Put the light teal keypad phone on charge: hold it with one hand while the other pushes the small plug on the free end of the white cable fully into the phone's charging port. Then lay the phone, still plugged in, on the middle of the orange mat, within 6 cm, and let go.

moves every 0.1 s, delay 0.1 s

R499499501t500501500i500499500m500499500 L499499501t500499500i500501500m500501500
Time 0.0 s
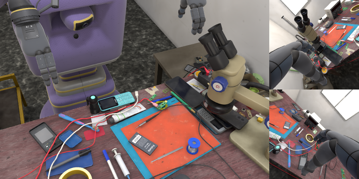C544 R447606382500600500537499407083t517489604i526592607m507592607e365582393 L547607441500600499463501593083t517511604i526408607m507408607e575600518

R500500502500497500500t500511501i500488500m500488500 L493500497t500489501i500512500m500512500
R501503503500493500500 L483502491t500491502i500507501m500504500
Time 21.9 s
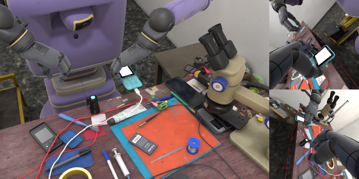C544 R445620390501600500598499481020t517523606i526558607m507558607e352596395 L499636407500599487592505539047t517490605i526428606m507428606e566596478

R477491494 L506496456493495496500e484500476
R489496497501501500500 L511501458493496497500e485503479
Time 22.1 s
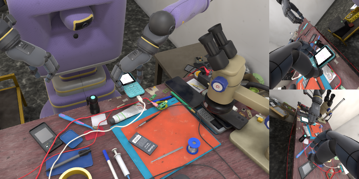C544 R439618388500600500597500478020t517523606i526558607m507558607e346595398 L500635396504598483590504542047t517490605i526428606m507428606e563595473

R498498500 L516506460494496497500e486506482
L520511463494496498500e487509485
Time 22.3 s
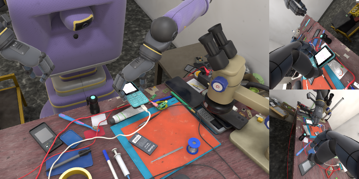C544 R437618387501600501597500477020t517523606i526558607m507558607e343595399 L503636387507597478589504545047t517490605i526428606m507428606e560595469

L523515466494496498500e488511487
R500499501 L527517470495497498500
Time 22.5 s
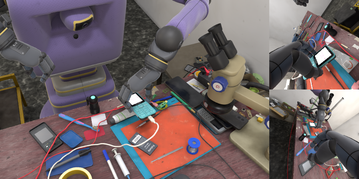C544 R437618387500600501597500477020t517523606i526558607m507558607e343595399 L508639378509596475588505547047t517490605i526428606m507428606e557597466

L528518477497498498500
L529517485498499499500
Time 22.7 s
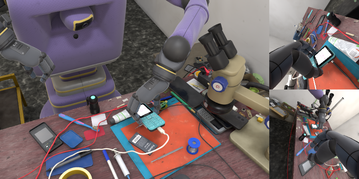C544 R437618387500600501597500477020t517523606i526558607m507558607e343595399 L514643372510595472587505549047t517490605i526428606m507428606e555599463

L526515493498499499500
L522513498
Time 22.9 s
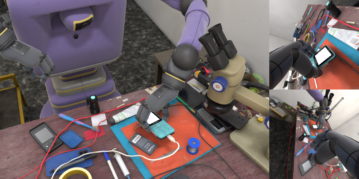C544 R437618387500600501597500477020t517523606i526558607m507558607e343595399 L520647369511595471587505550047t517490605i526428606m507428606e553602462

L515508500
L507503501
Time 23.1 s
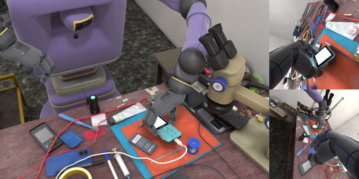C544 R437618387500600501597500477020t517523606i526558607m507558607e343595399 L525650368512595471587505550047t517490605i526428606m507428606e553605463

hold
hold
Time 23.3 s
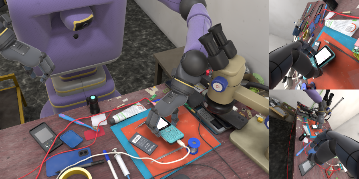C544 R437618387500600501597500477020t517523606i526558607m507558607e343595399 L526651368512595471587505550047t517490605i526428606m507428606e553605463

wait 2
L500498502
R501499502
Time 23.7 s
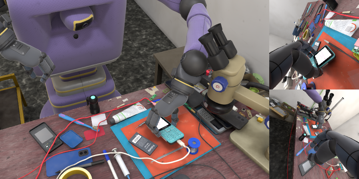C544 R437618387500600501597500477020t517523606i526558607m507558607e343595399 L526651368512595471587505550047t517490605i526428606m507428606e553605463

L500498502
hold
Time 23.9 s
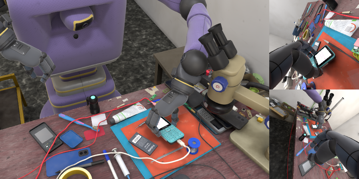C544 R437618387500600501597500477020t517523606i526558607m507558607e343595399 L526651369512595471587505550047t517490605i526428606m507428606e554605463

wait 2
L500499501
L500502501
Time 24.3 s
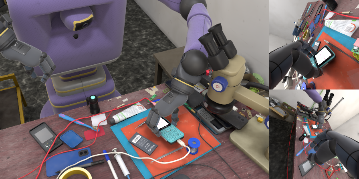C544 R437618387500600501597500477020t517523606i526558607m507558607e344595399 L526651369512595471587505550047t517490605i526428606m507428606e554605463

L499503502
L499503502
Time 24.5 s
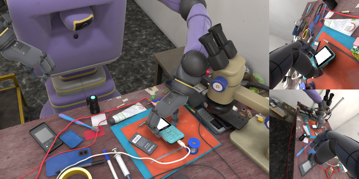C544 R437618387500600501597500477020t517523606i526558607m507558607e344595399 L526652369512595471586505550047t517490605i526428606m507428606e553606463

L500503502
L500504501
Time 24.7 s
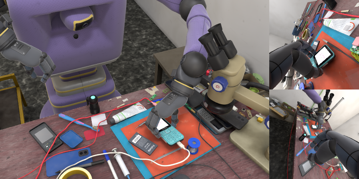C544 R437618387500600501597500477020t517523606i526558607m507558607e344595399 L526653369512595471586505550046t517490605i526428606m507428606e553606463

L499504501
L499503501
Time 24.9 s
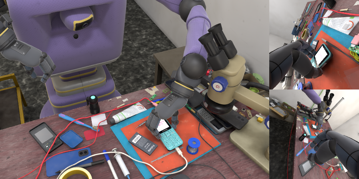C544 R437618387500600501597500477020t517523606i526558607m507558607e344595399 L526654369512595471586505550046t516490605i526428606m507428606e553607463

L499503502
L500503502
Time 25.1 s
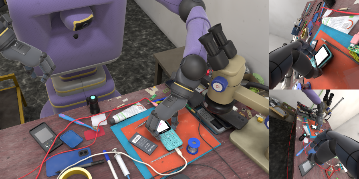C544 R437618387500600501597500477020t517523606i526558607m507558607e344595399 L526655369512595470586505550045t515490605i526428606m507428606e553608463

L500498501
hold
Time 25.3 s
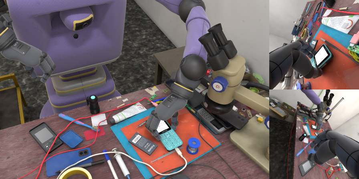C544 R437618388500600501597500477020t517523606i526558607m507558607e344595399 L526655369512595470586505550045t515490605i526428606m507428606e553608463

hold
Lt504481498
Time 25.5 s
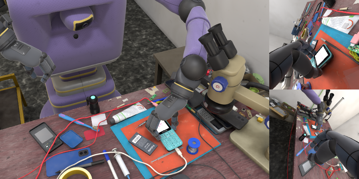C544 R437618387500600501597500477020t517523606i526558607m507558607e344595399 L526655368512595470586505550045t515490605i526428606m507428606e553608463

hold
hold
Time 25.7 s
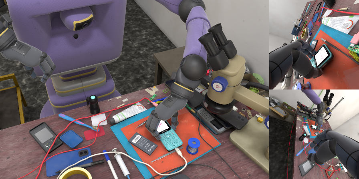C544 R437618387500600501597500477020t517523606i526558607m507558607e344595399 L526655369512595470587505550045t515490605i526428606m507429606e553608463

hold
Lt502488499i500508499m500504500
Lt500498500i500501500m500501500
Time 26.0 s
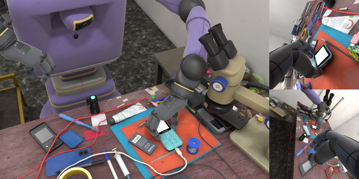C544 R437618387500600501597500477020t517523606i526558607m507558607e344595399 L526655369512595470587505550046t516490606i526428606m507428606e553608463

Lt500502500i500498500m500498500
Lt500504500i500496500m500496500
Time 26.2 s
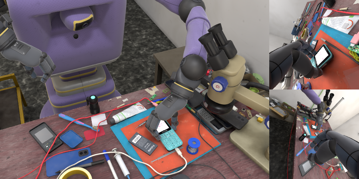C544 R437618387500600501597500477020t517523606i526558607m507558607e344595399 L526655369512595470587505550047t515491606i526428607m507428607e553608463

Lt500508500i500493500m500493500
Lt501507500i500493500m500495500
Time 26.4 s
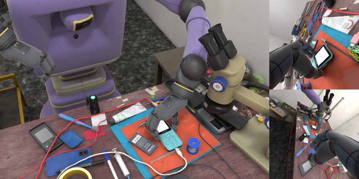C544 R437618387500600501597500477020t517523606i526558607m507558607e344595399 L526655369512595471587505550052t515493606i526426607m507426607e553608463

Lt501504500i500497500m500498500
hold
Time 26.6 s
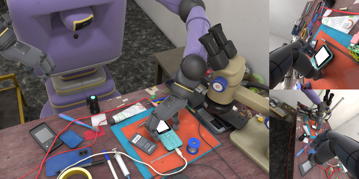C544 R437618387500600501597500477020t517523606i526558607m507558607e344595399 L526655369512595471587505550061t516498606i526421607m507421607e553608463

L499496502t501499500i500501500
L498488504
L495481510
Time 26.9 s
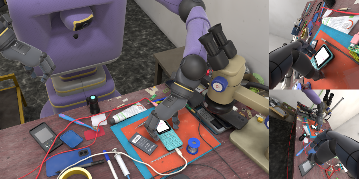C544 R437618387500600501597500477020t517523606i526558607m507558607e344595399 L526655369512595471587505550061t516498606i526422607m507422607e553608463

L491479518
L486481527
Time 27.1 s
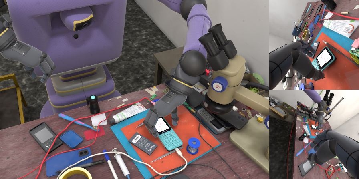C544 R437618387500600501597500477020t517523606i526558607m507558607e344595399 L525651370512595470587505550060t517498606i526422607m507422607e555606464

L482483535
L480485539e517489522
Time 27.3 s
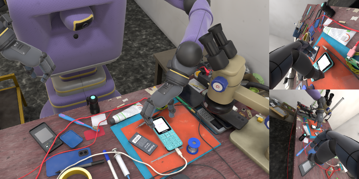C544 R437618387500600501597500477020t517523606i526558607m507558607e344595399 L522647376512595470587505550060t517498606i526422607m507422607e559604468

L480484541e516488522
L482482540e513489520
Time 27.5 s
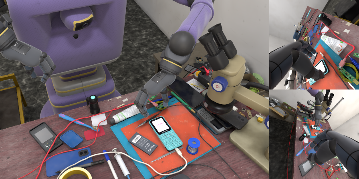C544 R437618387500600501597500477020t517523606i526558607m507558607e344595399 L517644384512595470586505550060t517498606i526422607m507422607e563601474

L485480537e511490519
L487479533e509490516
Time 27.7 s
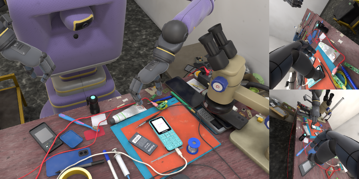C544 R437618387500600501597500477020t517523606i526558607m507558607e344595399 L513640393512595470586505550060t517498606i526422607m507422607e566598479

L490481528
L493486520
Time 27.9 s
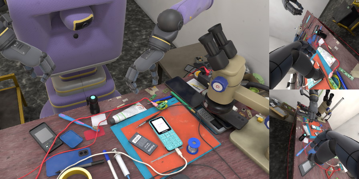C544 R437618388500600501597500477020t517523606i526558607m507558607e344595399 L510636400512595470586505550060t517498606i526422607m507422607e568596483

L496492510
hold
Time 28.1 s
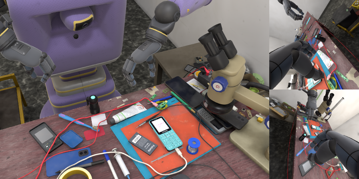C544 R437618387500600501597500477020t517523606i526558607m507558607e344595399 L509633404512595470586505550060t517498606i526422607m507422607e569595485

hold
hold
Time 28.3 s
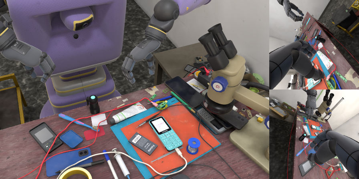C544 R437618387500600501597500477020t517523606i526558607m507558607e344595399 L509632405512595470586505550060t517498606i526422607m507422607e569594486

hold
hold
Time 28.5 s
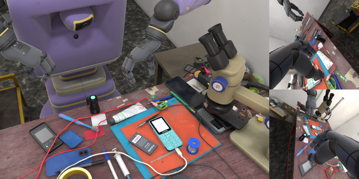C544 R437618387500600501597500477020t517523606i526558607m507558607e344595399 L509632405512595470587505550060t517498606i526422607m507422607e569594486

hold
hold
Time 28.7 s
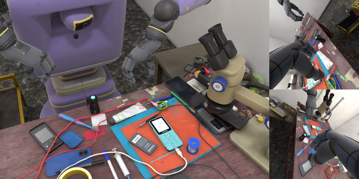C544 R437618387500600501597500477020t517523606i526558607m507558607e344595399 L509632405512595471587505550060t517498606i526422607m507422607e569594486

hold
hold
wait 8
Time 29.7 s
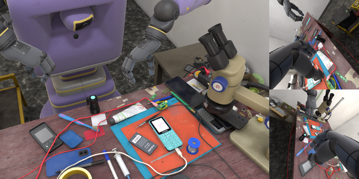C544 R437618387500600501597500477020t517523606i526558607m507558607e344595399 L509632405512595471587505550060t517498606i526422607m507422607e569594486

done
